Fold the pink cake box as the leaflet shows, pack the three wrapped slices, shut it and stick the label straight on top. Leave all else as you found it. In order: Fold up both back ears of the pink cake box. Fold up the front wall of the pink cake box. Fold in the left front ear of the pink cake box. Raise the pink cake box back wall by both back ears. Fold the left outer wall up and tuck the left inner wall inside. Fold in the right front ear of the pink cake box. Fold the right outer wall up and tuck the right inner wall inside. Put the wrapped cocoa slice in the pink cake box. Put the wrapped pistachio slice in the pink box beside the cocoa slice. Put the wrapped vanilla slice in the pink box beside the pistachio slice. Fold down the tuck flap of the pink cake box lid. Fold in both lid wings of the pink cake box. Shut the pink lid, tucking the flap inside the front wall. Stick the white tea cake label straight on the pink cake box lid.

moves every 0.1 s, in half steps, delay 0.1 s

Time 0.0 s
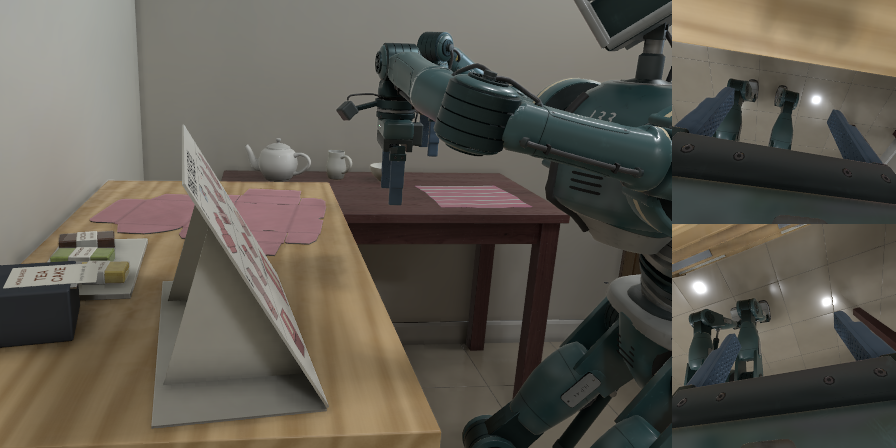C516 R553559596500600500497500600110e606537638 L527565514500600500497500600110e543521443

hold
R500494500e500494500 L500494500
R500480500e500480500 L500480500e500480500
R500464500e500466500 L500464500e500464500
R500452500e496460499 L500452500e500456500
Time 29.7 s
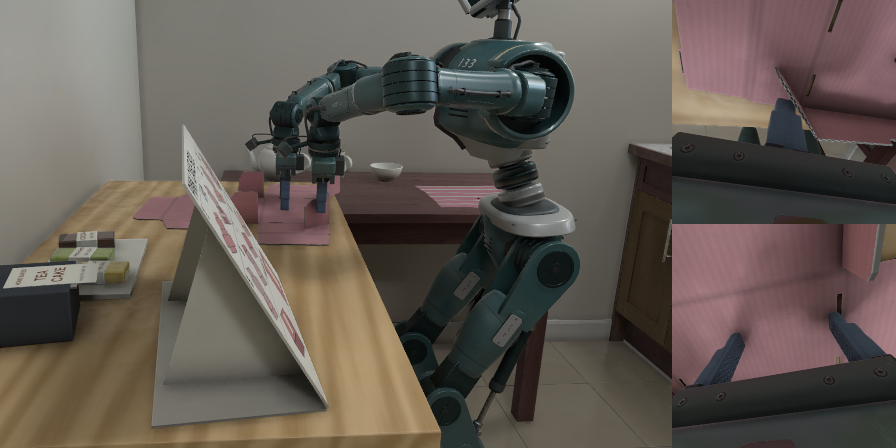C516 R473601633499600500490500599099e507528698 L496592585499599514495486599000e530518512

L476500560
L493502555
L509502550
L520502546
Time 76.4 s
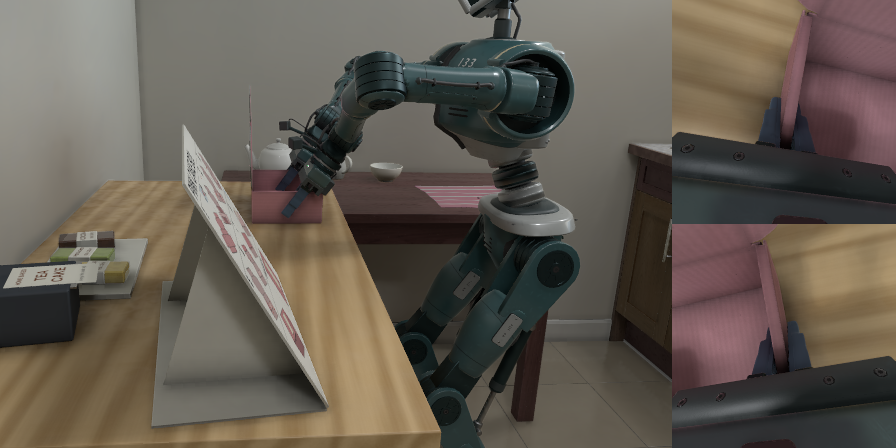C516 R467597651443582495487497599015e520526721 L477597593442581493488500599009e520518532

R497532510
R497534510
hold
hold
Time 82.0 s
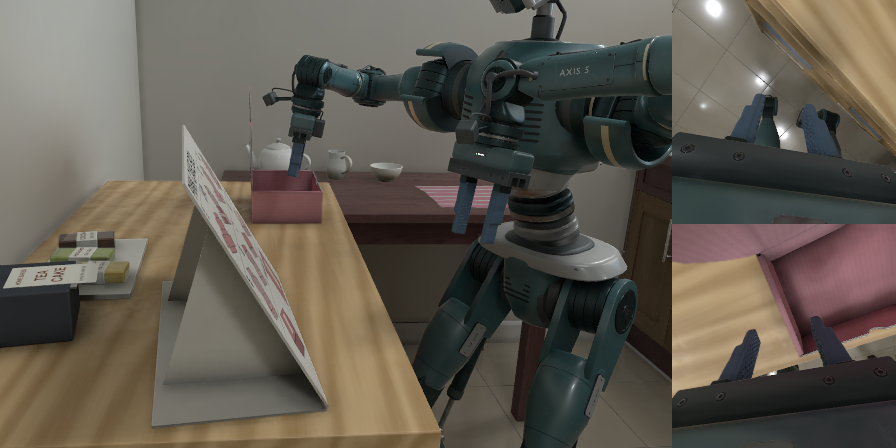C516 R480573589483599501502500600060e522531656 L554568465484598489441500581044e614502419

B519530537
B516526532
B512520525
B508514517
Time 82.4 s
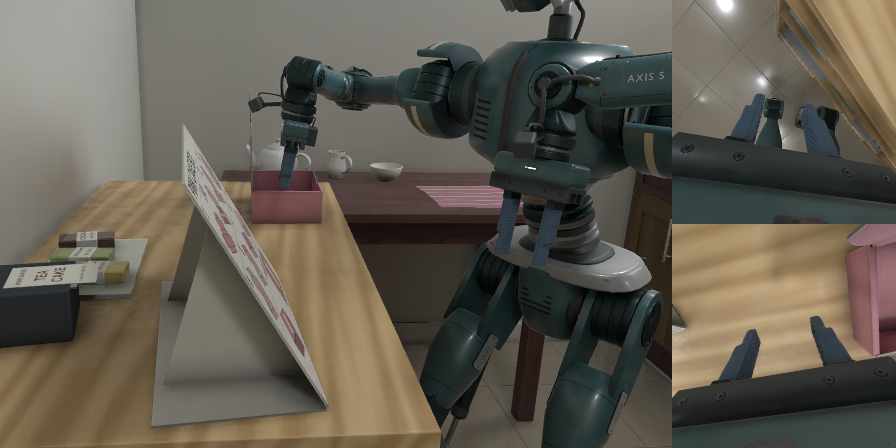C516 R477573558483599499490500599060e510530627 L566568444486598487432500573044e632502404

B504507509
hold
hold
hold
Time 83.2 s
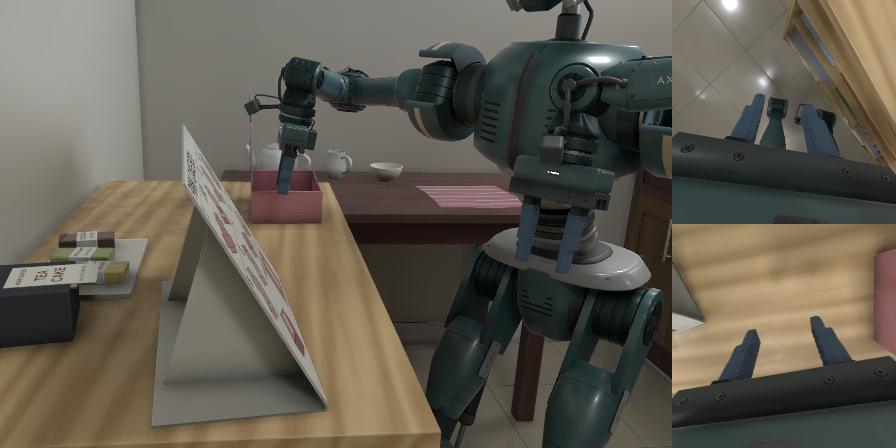C516 R476573551482598498488500599060e507529623 L569568440486598487430500572044e635502402

R372510459498498519500
R368508458497498520503
R368508461498496519500
R369512466498494516500
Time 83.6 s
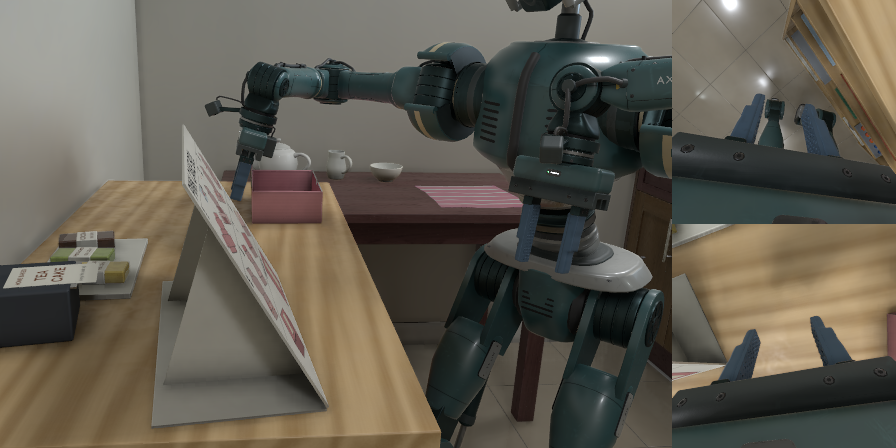C516 R453574544471596496487500599063e498525615 L569568440486598487430500572044e635502402

R368516473499490512500
R367520482498486509500
R367524488499484504500e458484434
R369524492499484502500e455482424
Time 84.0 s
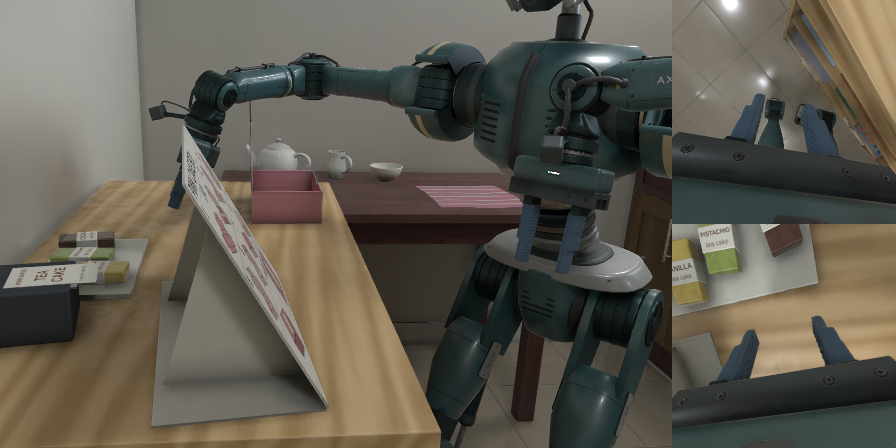C516 R422578537464593492478500598063e485521600 L569568440486598487430500572044e635502402

R374520493499484502500e459494420
R385522494500484503500e461506411
R418518494500488503500
R461506498
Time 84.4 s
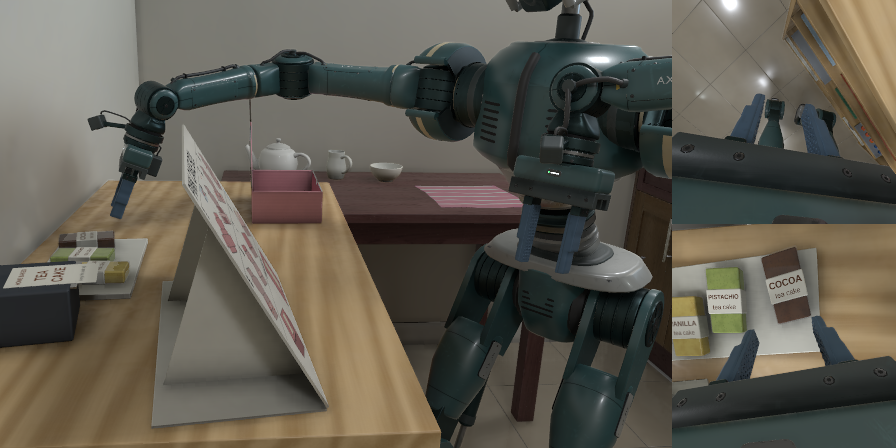C516 R399583536465593488469500595063e479520586 L569568440486598487430500572044e635502402

R492500501
hold
hold
hold
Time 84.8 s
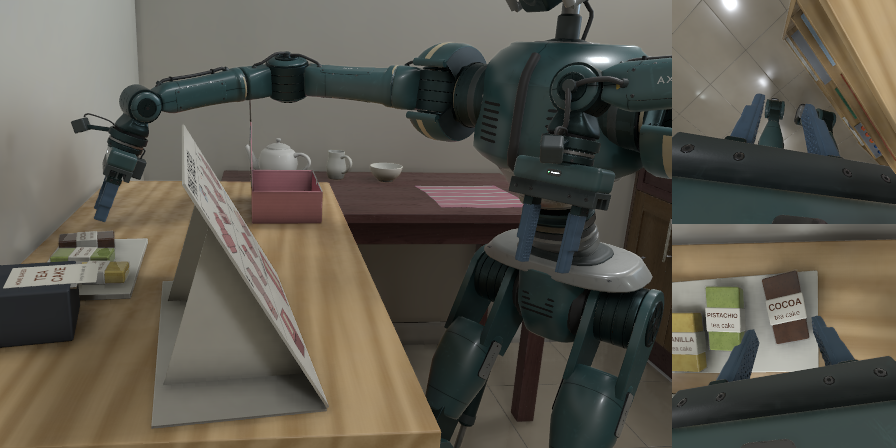C516 R394584535465593487466500594063e477521582 L569568440486598487430500572044e635502402

hold
R499500502
hold
hold
R498504499
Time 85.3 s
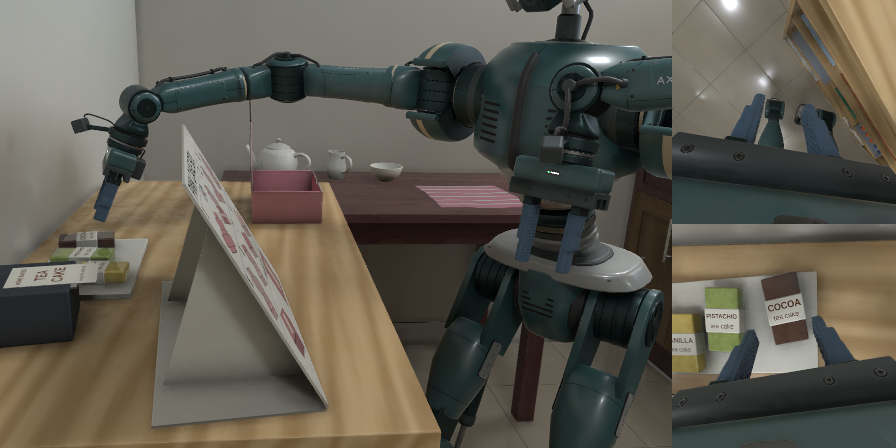C516 R394584536464593487466500594063e477521582 L569568440486598487430500572044e635502402

R488524499
R478548498
R477554497
R482546496500498500497
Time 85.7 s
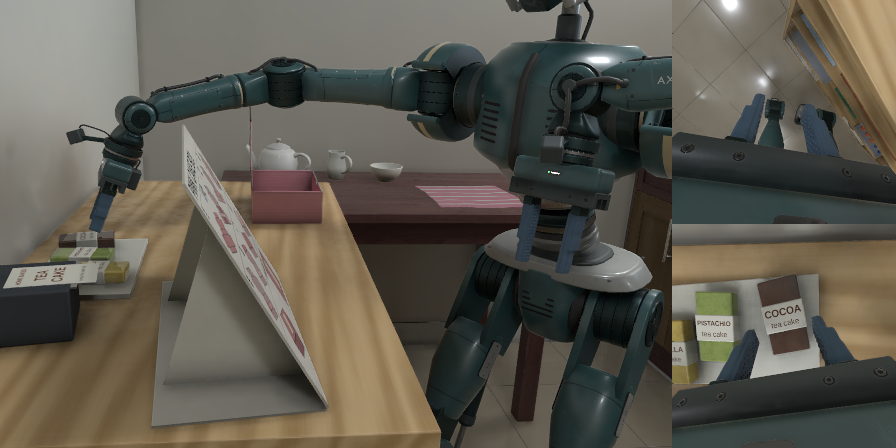C516 R391590535465593488466500594063e476524578 L569568440486598487430500572044e635502402

R488530496
R492518497500500500500
R496508499500502500497
R500504500500500500500
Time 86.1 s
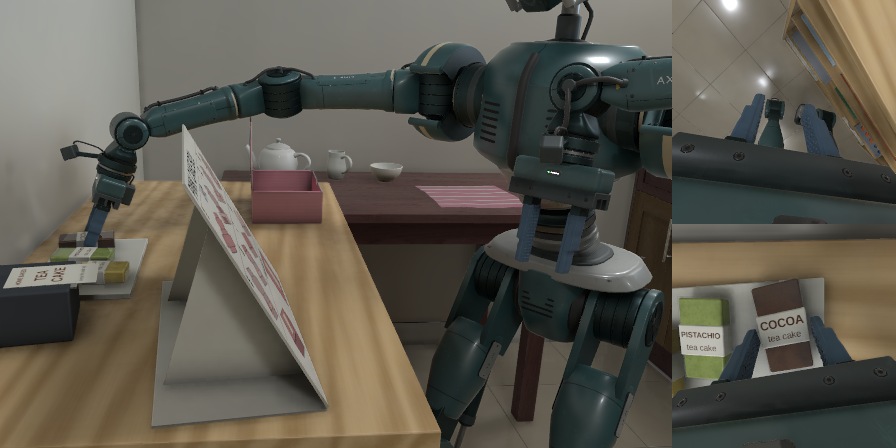C516 R389596535465593487466500594057e475528572 L569568440486598487430500572044e635502402

R500500500500500500497
hold
R500498500500500500497
hold
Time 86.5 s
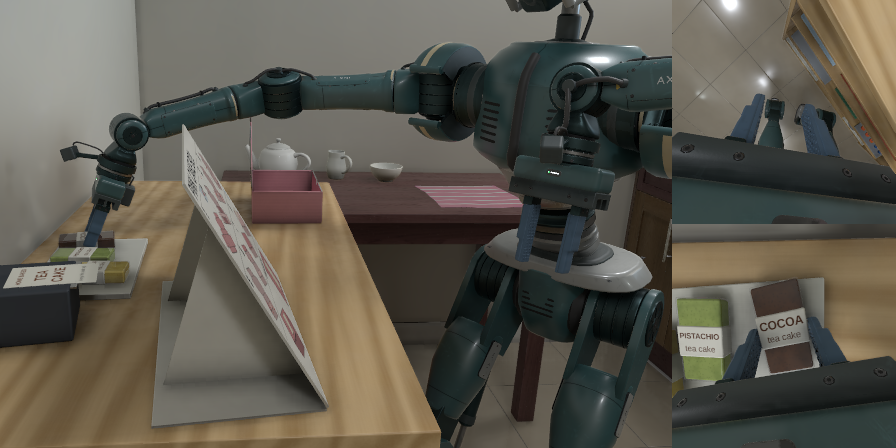C516 R389596535465593487466500594052e475528572 L569568440486598487430500572044e635502402

R500500500
R500500500500500500497
hold
hold
R500502500500500500497
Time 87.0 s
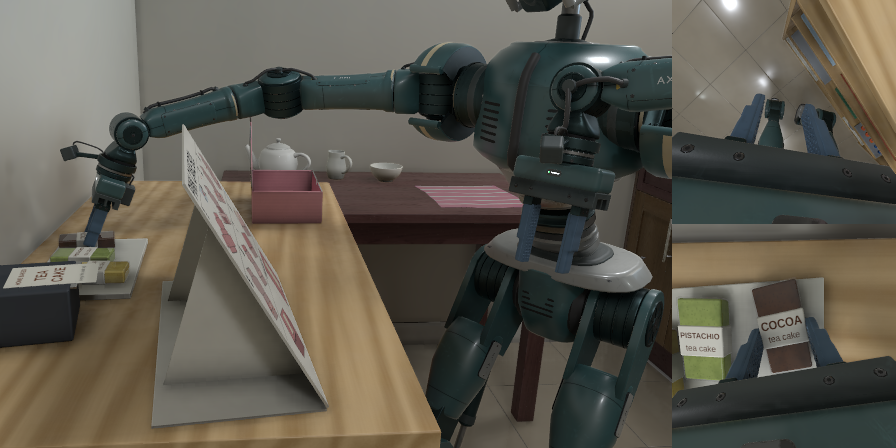C516 R389596535465593487466500594049e475528572 L569568440486598487430500572044e635502402

hold
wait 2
R500502500500500500497
R500502500500500500496
hold
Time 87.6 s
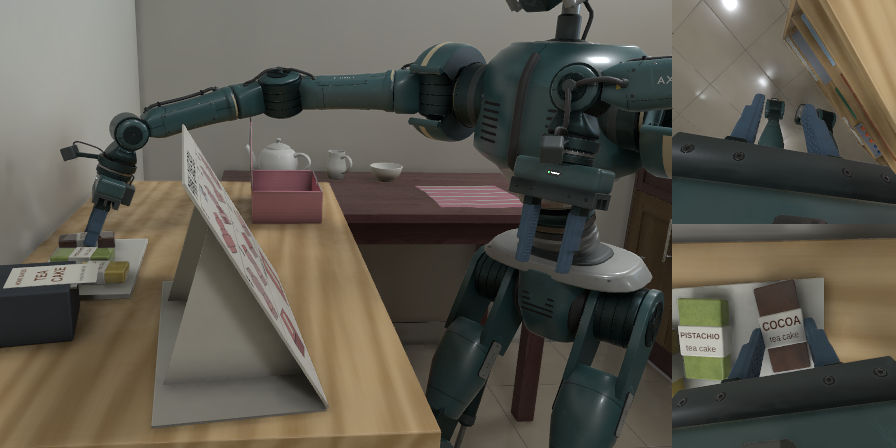C516 R389596535465593487466500594045e475528572 L569568440486598487430500572044e635502402

hold
R521458506
R545416510500502500500
R573412514499506502500e531450597
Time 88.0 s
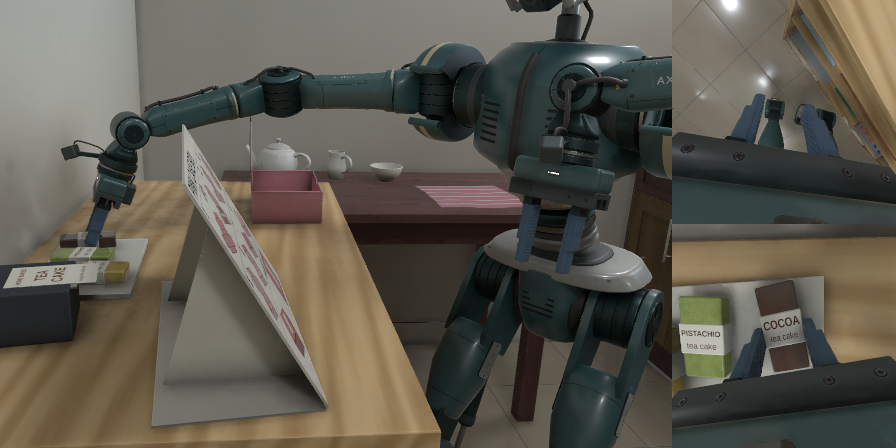C516 R391591535465593487466500594043e477523580 L569568440486598487430500572044e635502402

R595438511500510500500
R612466506500514497500
R623476505498518499500
R628480506500518500500
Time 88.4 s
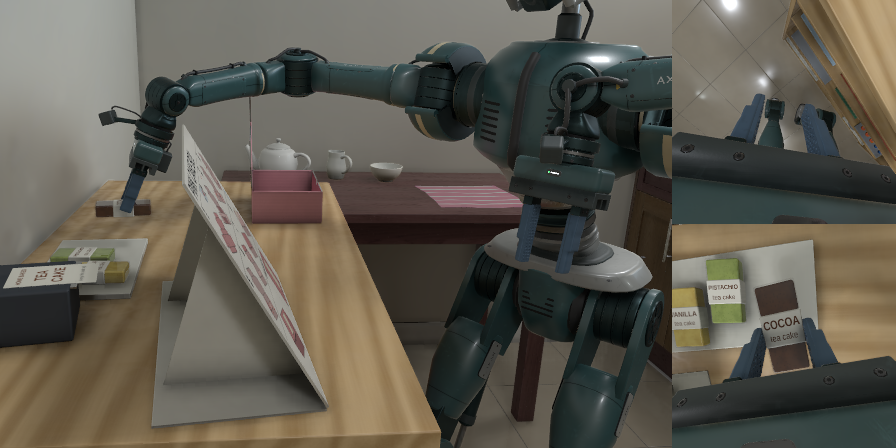C516 R409580537464593490472500596043e483520595 L569568440486598487430500572044e635502402

R628482508501518498500
R626486514499514494500
R626490524500510490500
R626494537503504487500
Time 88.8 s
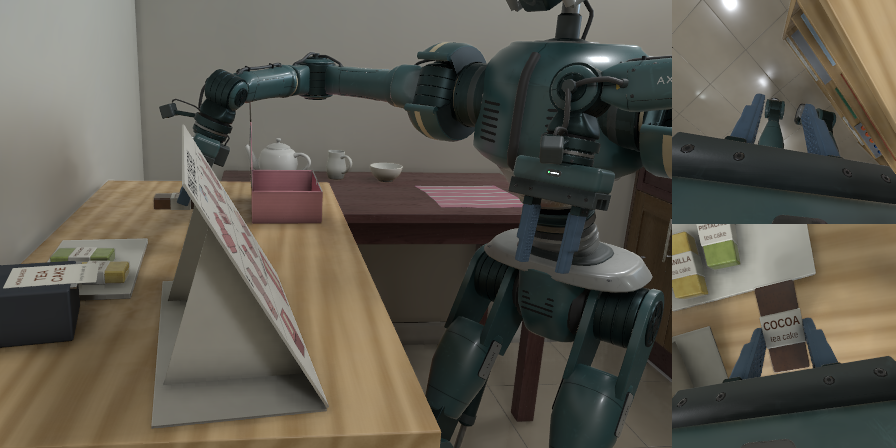C516 R436576539464593494484500599044e492523609 L569568440486598487430500572044e635502402

R626494543502502484500
R625496544502500481500e562530551
R621498549504500482500e566534546
R602498562503500487500e580540547
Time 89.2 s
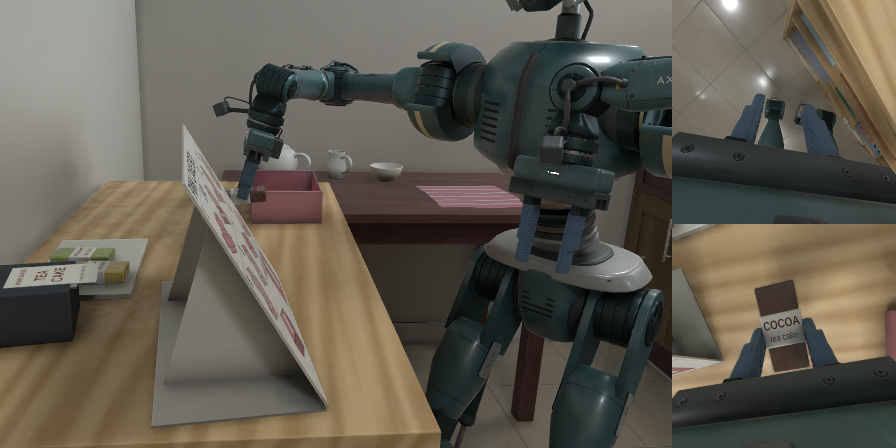C516 R462575548473596496486500599044e504528620 L569568440486598487430500572044e635502402

R575498579501500488500e596540547
R538498601e612540545
R507500617e619536537
R494502628e614530526
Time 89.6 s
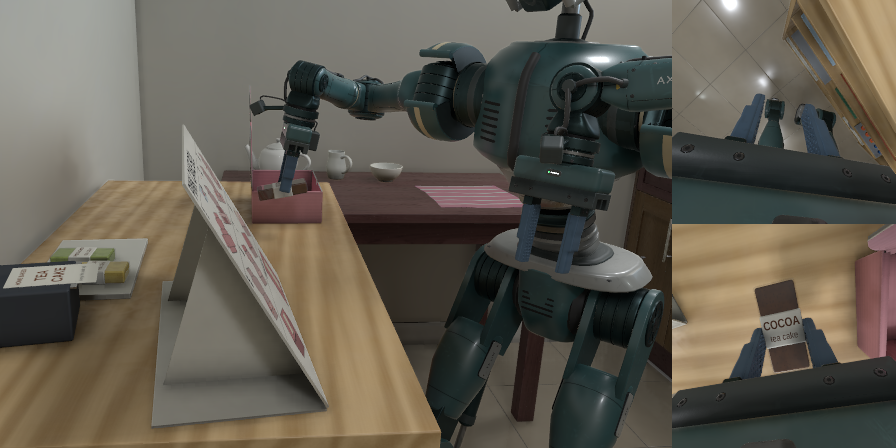C516 R478574567480598497485500599044e530538632 L569568440486598487430500572044e635502402

R490500629502502501500e605526516
R489500631e586518506
R489500628502500501500e572510503
R489500628502500501500e560506501
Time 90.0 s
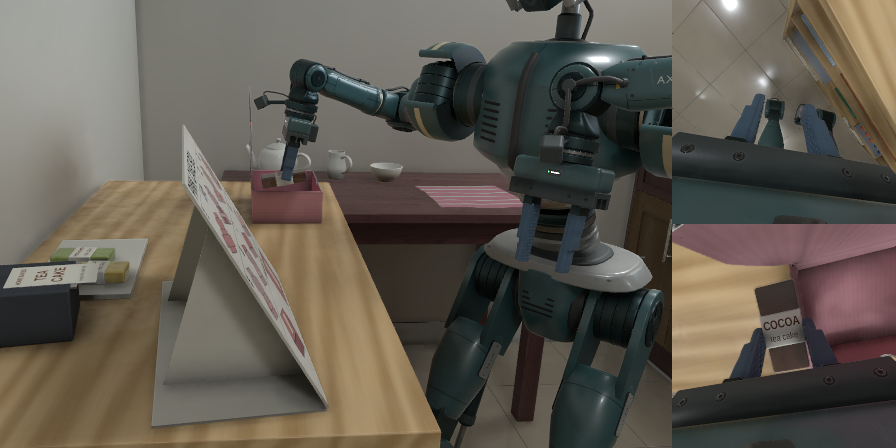C516 R476574591480598497486501599044e546542634 L569568440486598487430500572044e635502402

R489500628e546502500
R489500628500500503500e531500499
R488502625e516498499
R490514614501500506500e514502498
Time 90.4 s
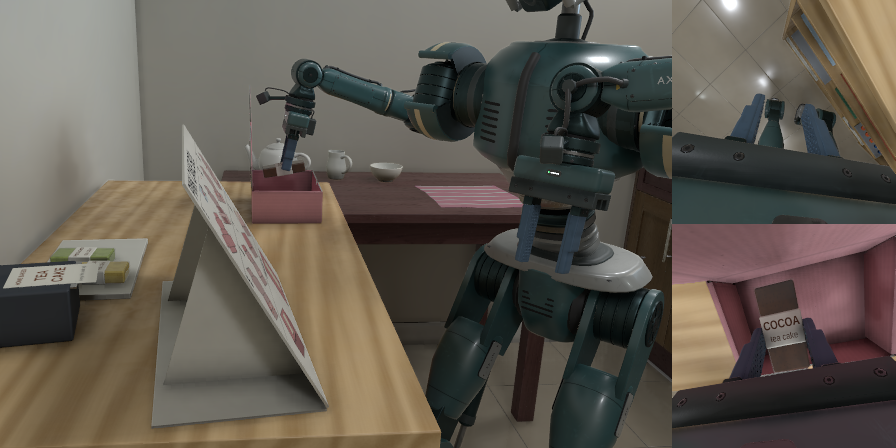C516 R473574621479598496486501599044e556543634 L569568440486598487430500572044e635502402

R492526595502500507500e512508497
R494526556502500507500
R495520519501500506500
R497516500501502506500
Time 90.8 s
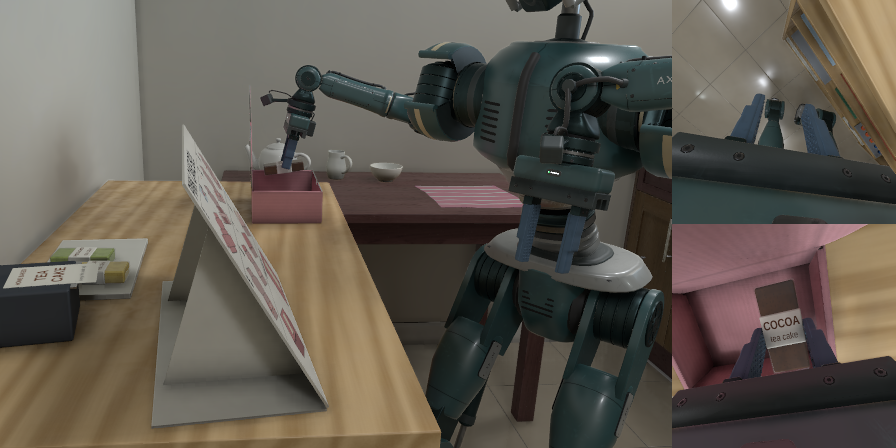C516 R472579638475597496485500599044e559544633 L569568440486598487430500572044e635502402

R498516499
R499516502500500503500
R496516499499498504500e513472505
R494514498501496506500e519406518
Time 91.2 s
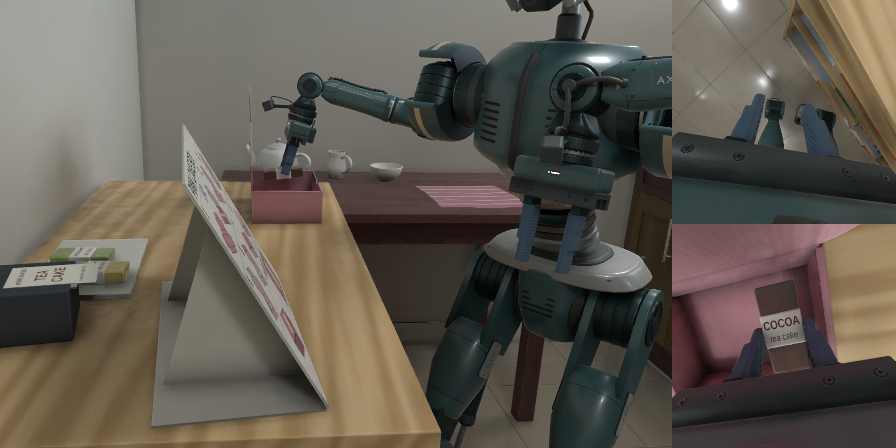C516 R471582638472596496486500599044e560546633 L569568440486598487430500572044e635502402

R500514500500498503500e515348519 Le500500500
R503514502499502504500e505366509
R502516504499504504500e497428500
R500516503499502504500e498478499
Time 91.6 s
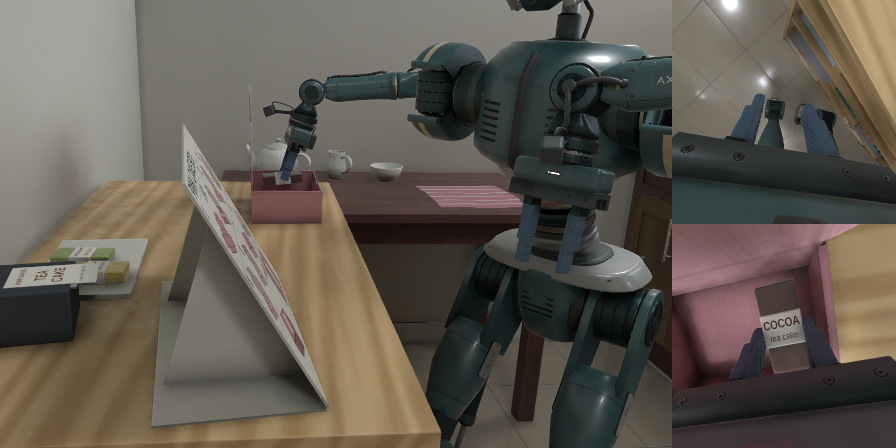C516 R471586638469595496486500599044e562520636 L569568440486598487430500572044e635502402

R500516500
R500514500499500504500
R499518502
R500524503499500504500
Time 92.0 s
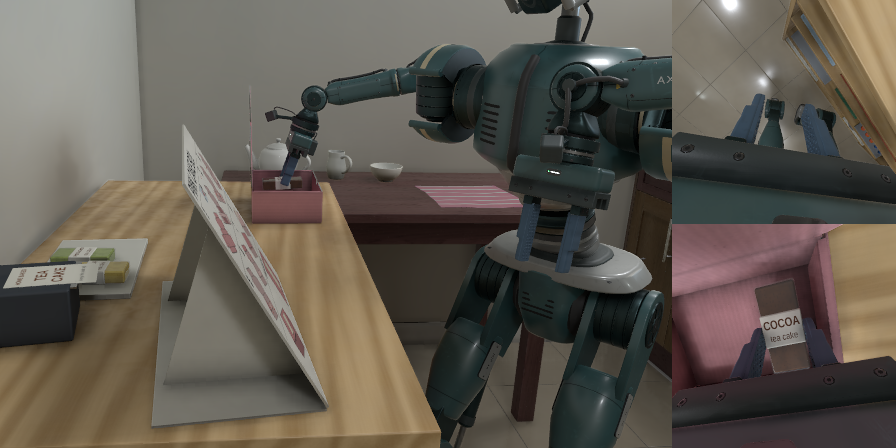C516 R471590638467594495486500599044e563521636 L569568440486598487430500572044e635503402

R500530500
R500536500e496506502
R500534500500500503500e492490501
R500522500e494486501
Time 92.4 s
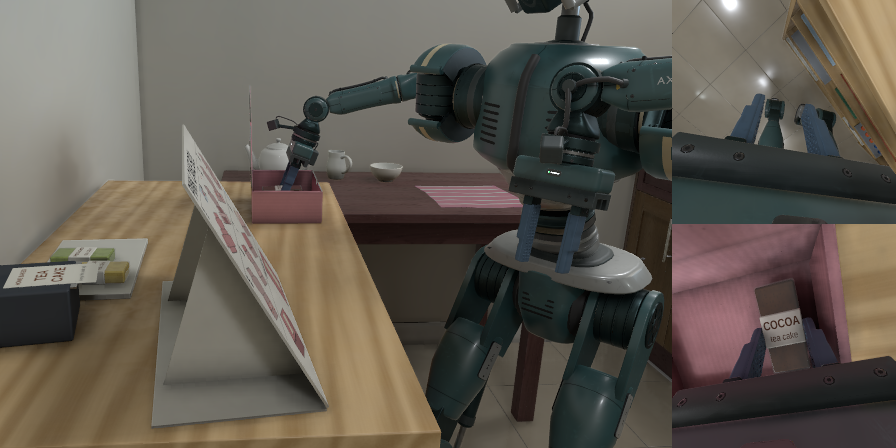C516 R471595638465594495486500599043e562522636 L569568440486598487430500572044e635502402

hold
hold
hold
R500500500501500498512
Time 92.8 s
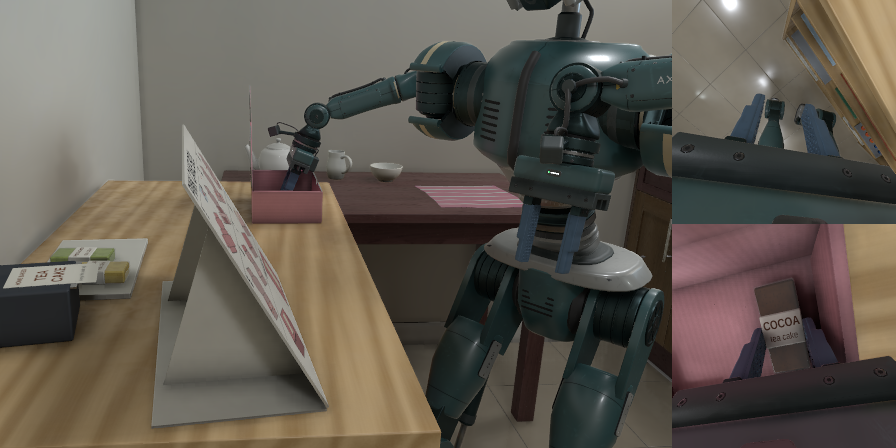C516 R471598638464593495486500599043e562521636 L569568440486598487430500572044e635502402

hold
hold
hold
R502474501500500497500
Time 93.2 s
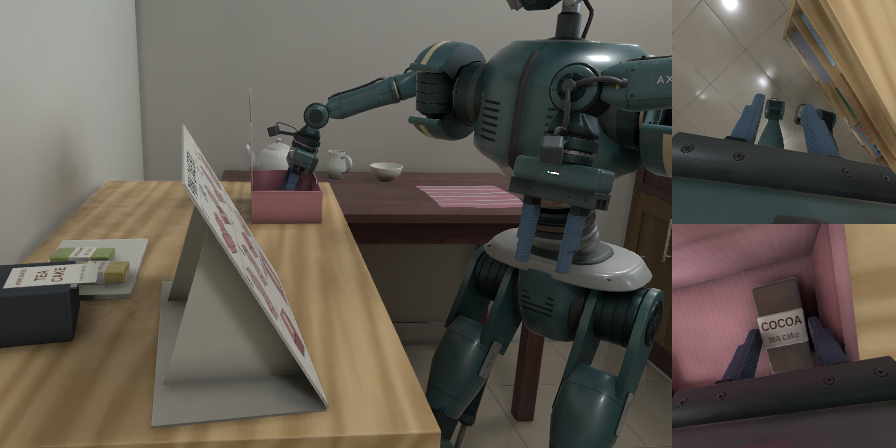C516 R471598638465593496486499599055e561520636 L569568440486598487430500572044e635502402

R504420501500500487500
R507390485502500481500
R507402455502500484500
R509436421501500488500
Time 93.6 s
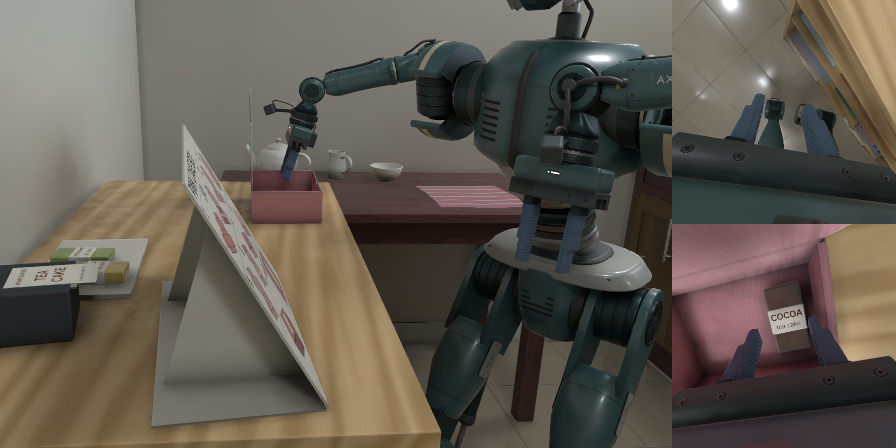C516 R472580634474597497486500599055e560509635 L569568440486598487430500572044e635502402

R509470388501500493500e489470494
R509490365
R510496358500500497500
R510496358
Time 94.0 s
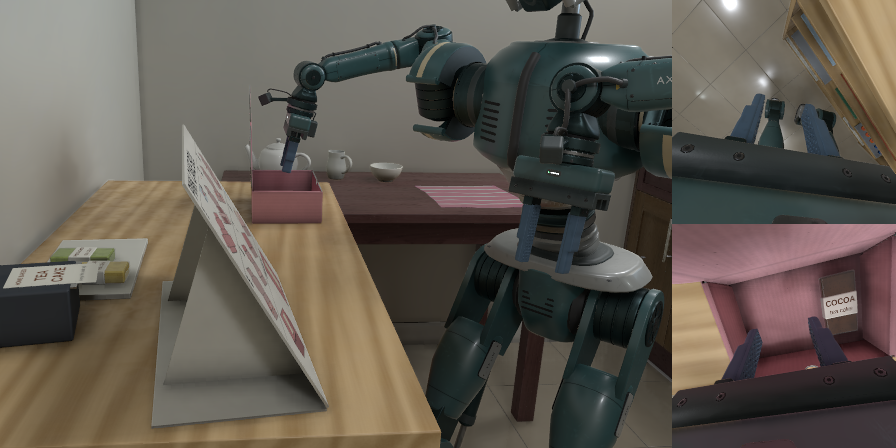C516 R474575612477597498486499599055e558504634 L569568440486598487430500572044e635502402

R510498358e436492498
R511498356497500498500e418506497
R511498356498500496500e397514493
R507498358e377522482
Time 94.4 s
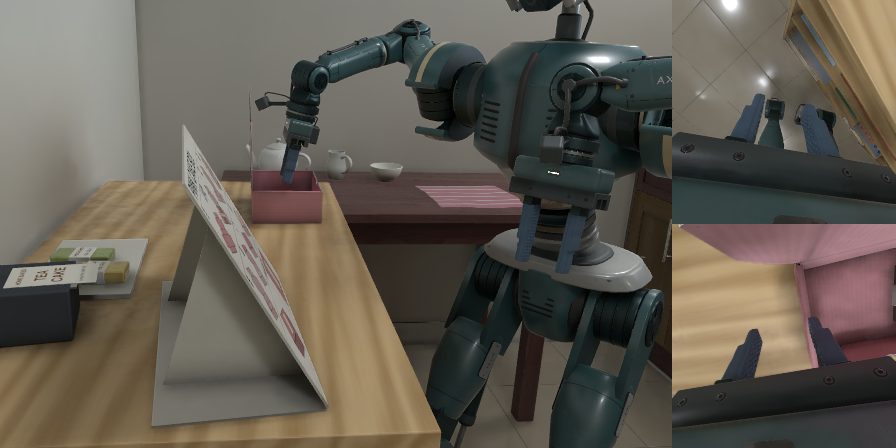C516 R477575582479598497486500599055e544502633 L569568440486598487430500572044e635502402

R500498363e365538471
R477498380499500502500
R434500406498500506500
R395504430497500510500
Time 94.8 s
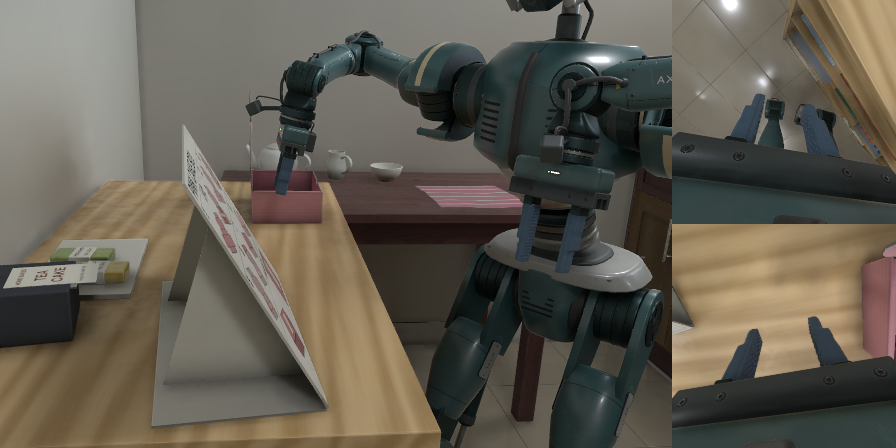C516 R474574555479598498486499599055e517509627 L569568440486598487430500572044e635502402

R373504444497500513500
R364504450496500515505
R364506450497500513500
R368510445499500512500
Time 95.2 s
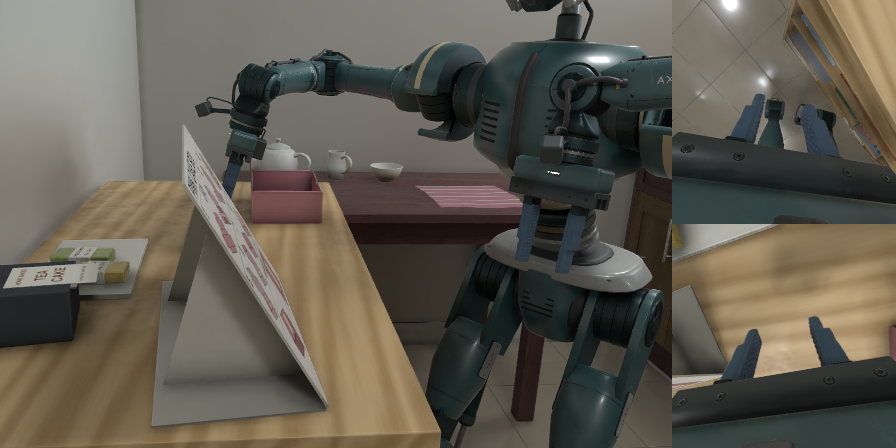C516 R444575541470595496486500599060e494523611 L569568440486598487430500572044e635502402

R372516436498500509500
R377522430499502504500e439550396
R380526426e444542383
R386524429e455526382
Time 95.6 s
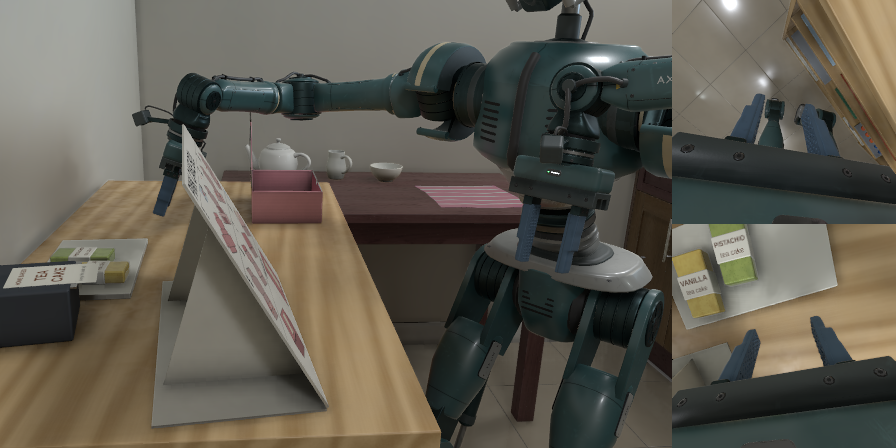C516 R418580526467594495487500599060e480535589 L569568440486598487430500572044e635502402

R395524436500502503500e467520380
R405518443e475510379
R439514465e485504415
R473504486e494498465
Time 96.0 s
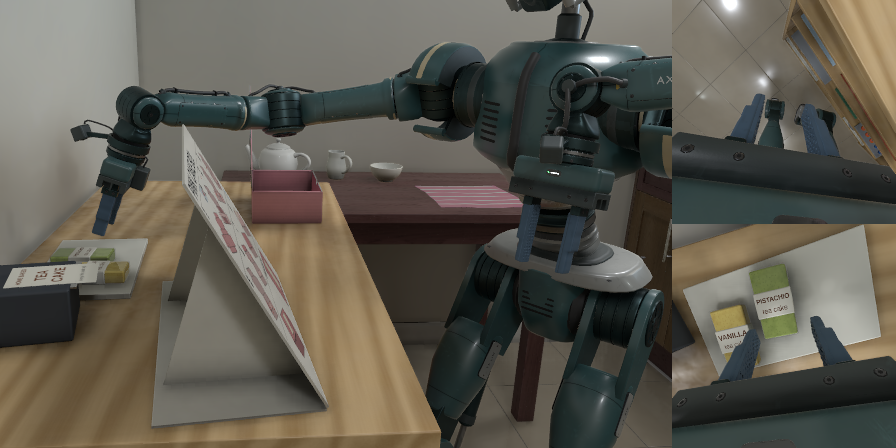C516 R401584514467594496489500599060e476537569 L569568440486598487430500572044e635502402

hold
hold
hold
hold
R500498503
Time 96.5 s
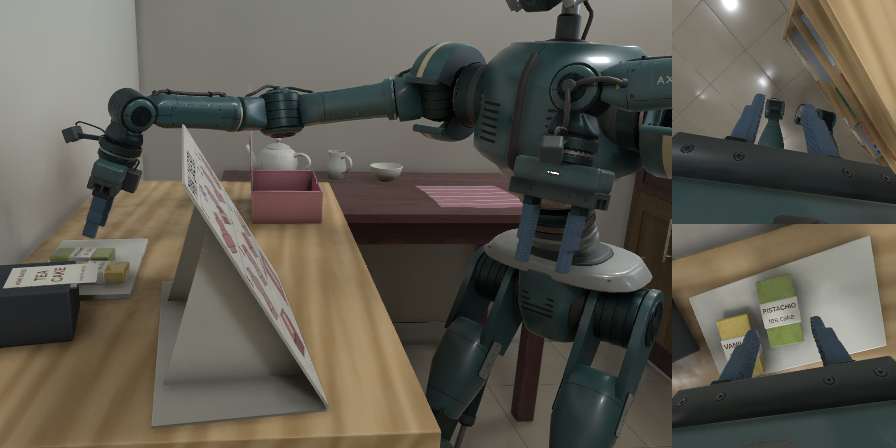C516 R400584513466594496488500599060e475537565 L569568440486598487430500572044e635502402

hold
R499498502
hold
hold
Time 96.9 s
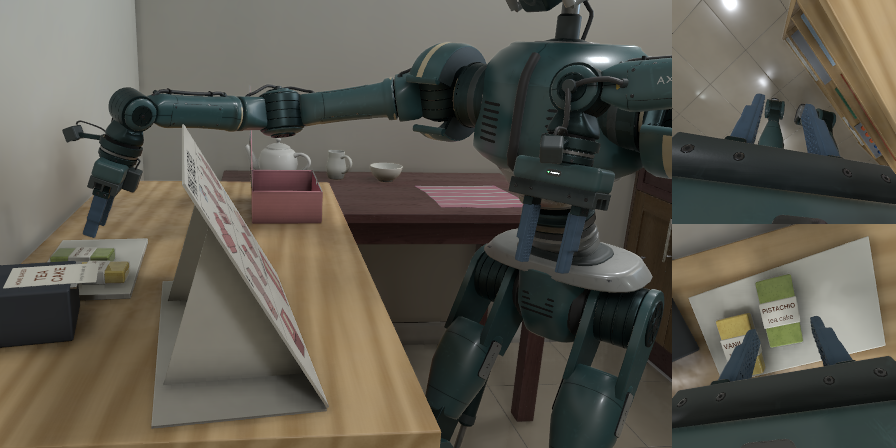C516 R400584514466594496488500599060e475537565 L569568440486598487430500572044e635502402

R500500500
R497510498
R489534491
R483552489
R483552492
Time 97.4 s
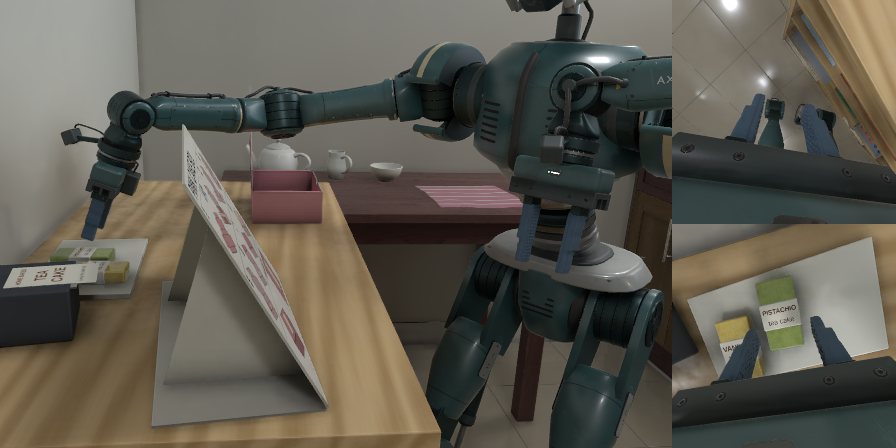C516 R399587513466594496488500599060e475538563 L569568440486598487430500572044e635502402

R487538497500500500497
R490526500500500500496
R493516499
R497508500500500500497
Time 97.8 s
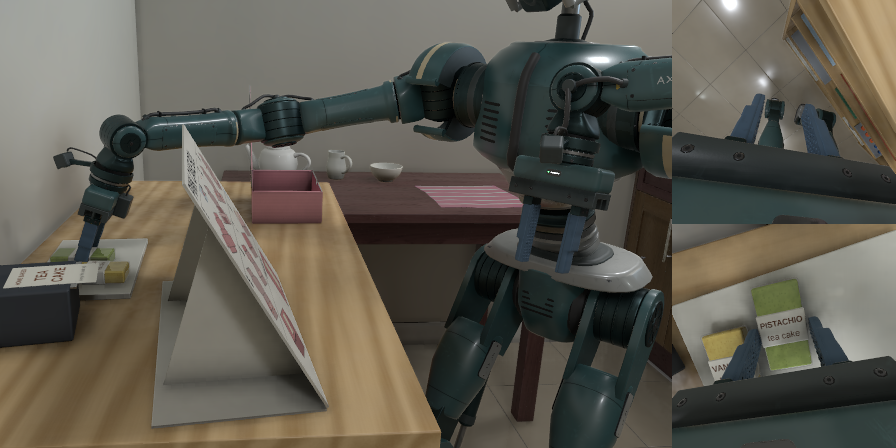C516 R396595512466594496488500599056e476541557 L569568440486598487430500572044e635502402

R500502500
R500500500500500500497
R500500500
hold
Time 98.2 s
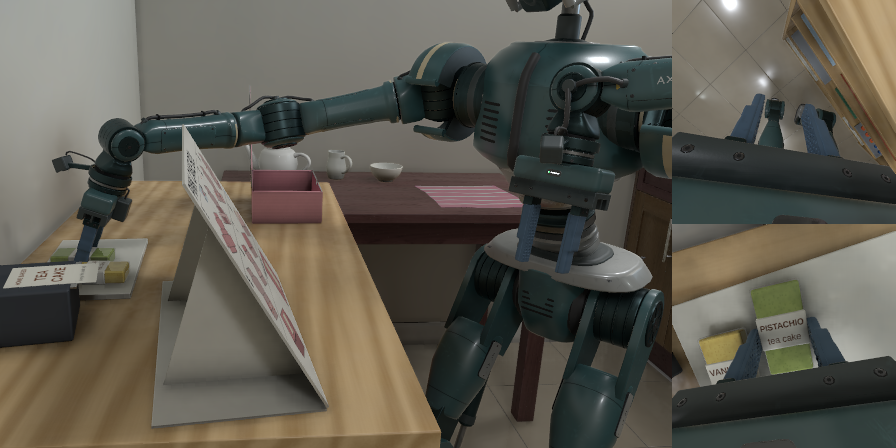C516 R395596512466594496488500599051e476541557 L569568440486598487430500572044e635502402

R500500500500500500497
hold
hold
R500500500500500500497
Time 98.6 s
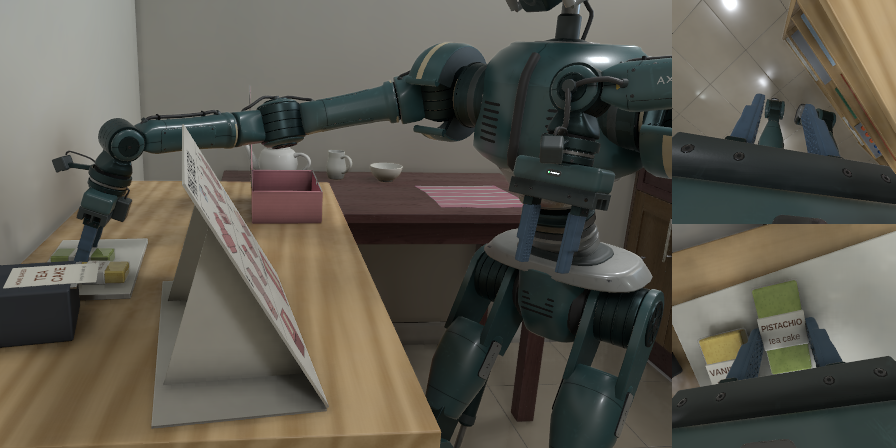C516 R395596512466594496488500599049e476541557 L569568440486598487430500572044e635502402

hold
hold
hold
R519454505500500500497
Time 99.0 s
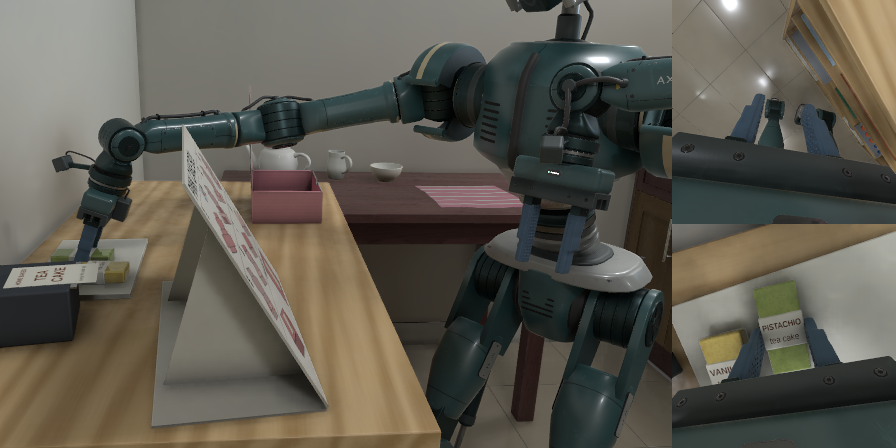C516 R395596512466594496488500599046e476541557 L569568440486598487430500572044e635502402

R541412509500500500496
R566410526
R585438541500498497500e512478605
R598462556501498496500e523478614
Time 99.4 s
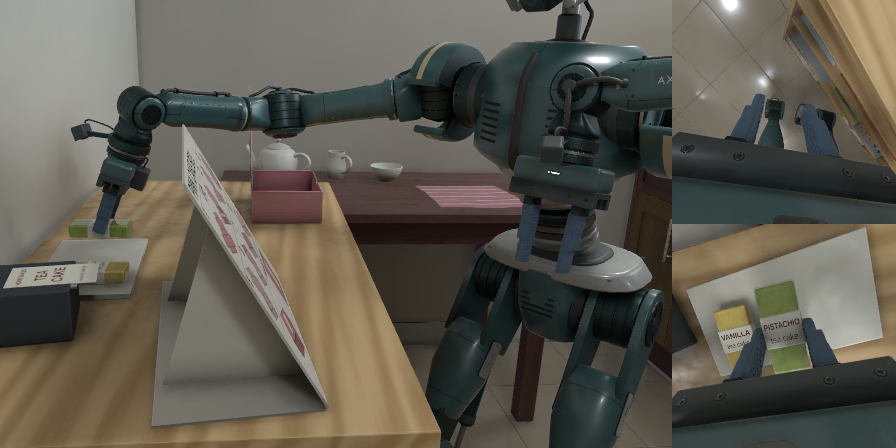C516 R405582515466594496488500599043e476538569 L569568440486598487430500572044e635502402

R606474562501498496500e533476614
R612480565499498494500
R612482565501498493500
R612484562501498493500
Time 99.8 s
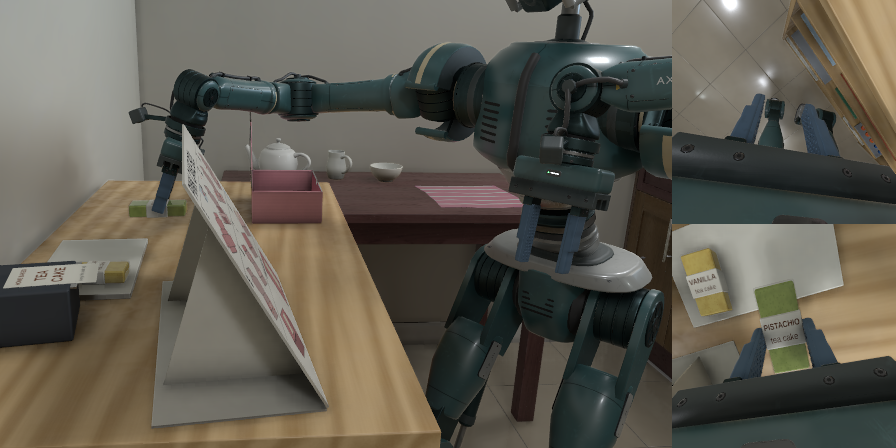C516 R428577529469595496486500599043e482533593 L569568440486598487430500572044e635502402

R614488559502500491500
R617492558502500491500
R618496557500500490500
R619498555500500490500
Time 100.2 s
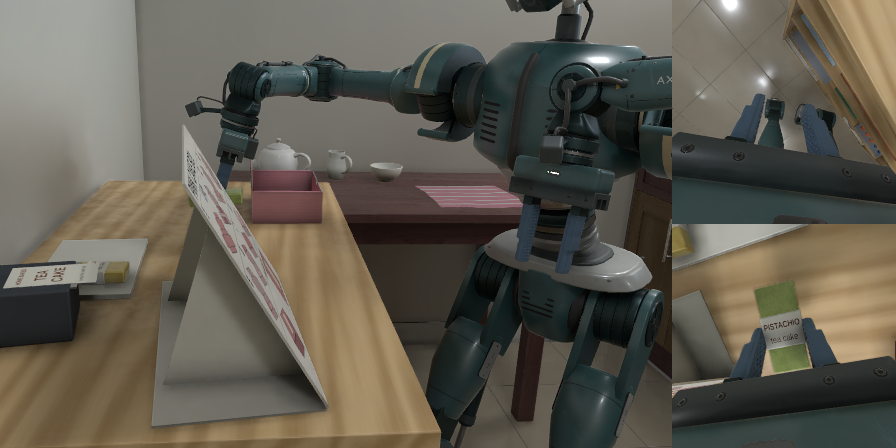C516 R451574541473596496486500599043e493524611 L569568440486598487430500572044e635502402

R617498558500500490500
R602498564502500491500e589446555
R582500577501500493500e605452551
R547500595501500496500e620454548
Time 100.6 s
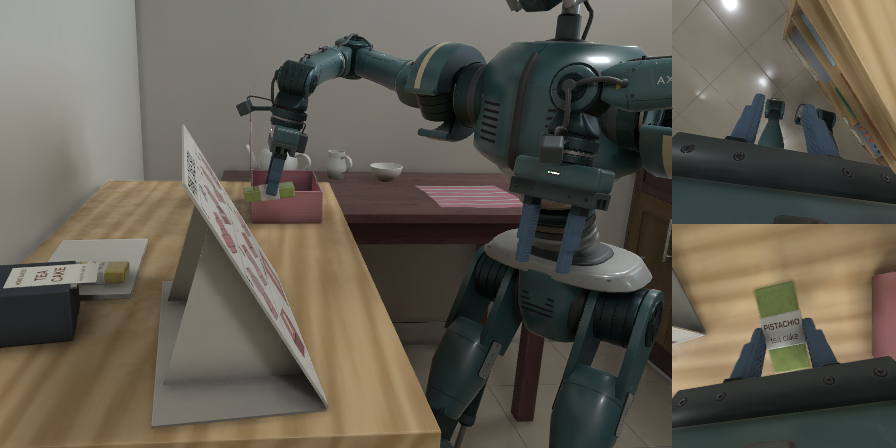C516 R476574557480598497486500599043e517509627 L569568440486598487430500572044e635502402

R517500615e626458537
R500498624500500500500e623466525
R492500628e612476516
R490500629500500503500e593492507
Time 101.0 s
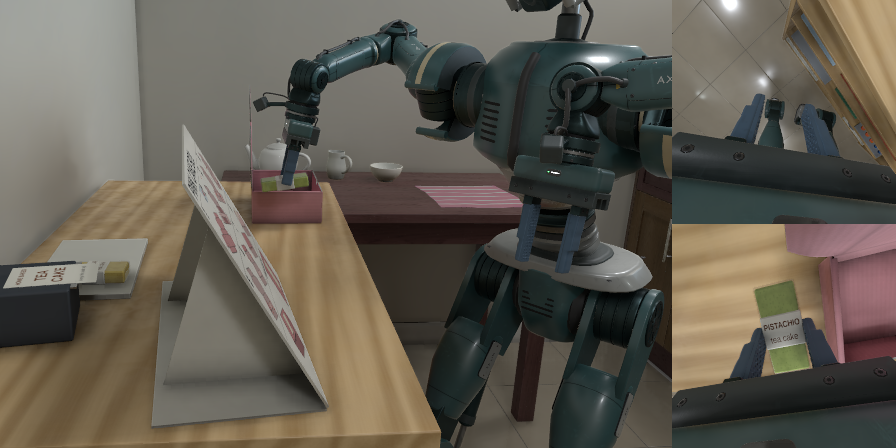C516 R477574582480598497486501599043e542502633 L569568440486598487430500572044e635502402

R490500627e578500505
R492498628e562506502
R491502625502500501500e547510501
R492514611502500504500e536518503
